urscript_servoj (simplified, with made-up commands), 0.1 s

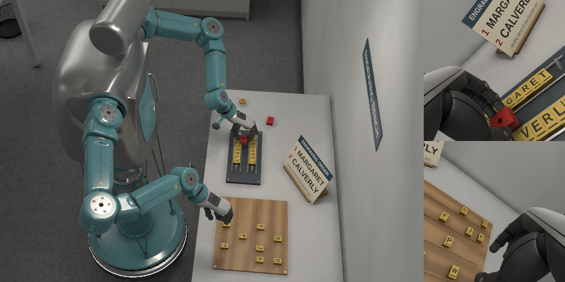R joints 67 86 -81 131 39 -63 74, 407 -371 976, 0 0 -100, 97 -25 0, 21, tips 15 22 124, 15 72 126, 6 43 74. L joints 73 24 -104 102 26 -75 99, 473 71 862, 1 0 -100, -100 -6 -1, 21, tips 15 -29 124, 24 -65 125, 6 -65 125. Torso joints 362. Base. Camera 458 -1265 2446, -5 64 -77, 100 8 0
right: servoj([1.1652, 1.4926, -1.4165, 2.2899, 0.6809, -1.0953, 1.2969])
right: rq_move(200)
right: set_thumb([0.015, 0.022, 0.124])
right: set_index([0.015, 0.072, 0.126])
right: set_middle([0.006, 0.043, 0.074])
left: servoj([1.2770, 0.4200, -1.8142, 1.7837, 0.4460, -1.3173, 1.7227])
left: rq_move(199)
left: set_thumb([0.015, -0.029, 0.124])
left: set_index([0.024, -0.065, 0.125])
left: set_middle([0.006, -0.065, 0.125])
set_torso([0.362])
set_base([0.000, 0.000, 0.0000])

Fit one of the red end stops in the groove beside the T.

right: servoj([1.1655, 1.4937, -1.4161, 2.2908, 0.6818, -1.0944, 1.2966])
right: rq_move(201)
right: set_index([0.015, 0.071, 0.125])
left: servoj([1.2810, 0.2622, -1.7943, 1.6340, 0.4798, -1.3048, 1.6868])
left: rq_move(238)
left: set_thumb([0.016, -0.042, 0.120])
left: set_index([0.023, -0.057, 0.123])
left: set_middle([0.005, -0.059, 0.122])
set_base([0.000, 0.000, -0.0001])
